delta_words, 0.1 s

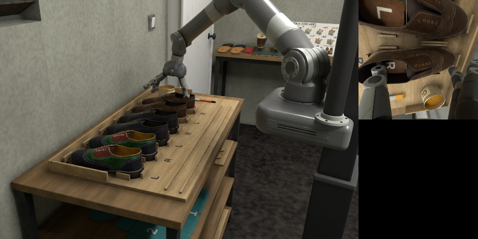R -36 544 1630, -17 98 5, -93 -18 32, 152, tips 0 -93 176, 30 123 158, 0 90 178, -30 125 157. Base. Camera 641, 1 39 92, 100 -2 0

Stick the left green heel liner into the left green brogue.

R right 2 down 6 tipnear 1 tipright 3t500500500i500501499r500500501 B500500500
